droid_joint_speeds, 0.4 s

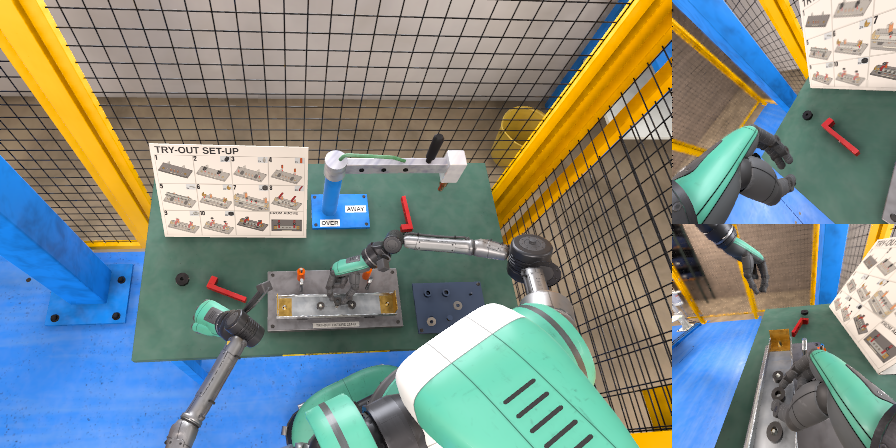R joints 54 42 -82 95 109 -41 -10, 363 20 85, -52 41 -75, 62 78 -1, 8, tips 16 30 124, 16 63 125, 6 44 64, -10 42 57, -22 41 52. L joints 61 81 -76 130 39 -80 91, 407 329 171, 0 0 -100, -81 -58 0, 14, tips 15 -33 124, 23 -61 125, 7 -61 125, -10 -41 66, -21 -39 59. Torso joints 381. Base. Camera 54 286 1336, 37 -26 -89, -43 -90 8

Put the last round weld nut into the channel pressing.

[-0.01, -0.01, 0.00, 0.00, -0.01, 0.02, 0.00, 1.00, 0.000, 0.000, 0.000, 0.000, 0.000, 0.000, 0.000, 0.000, 0.000, 0.000, 0.000, 0.003, 0.000, 0.000, 0.000, 0.00, 0.00, 0.00, 0.00, 0.00, 0.00, 0.00, 0.86, 0.000, 0.000, 0.000, 0.000, 0.000, 0.000, 0.000, 0.000, 0.000, 0.000, 0.000, 0.000, 0.000, 0.000, 0.000, 0.000, 0.000, 0.000, 0.000]
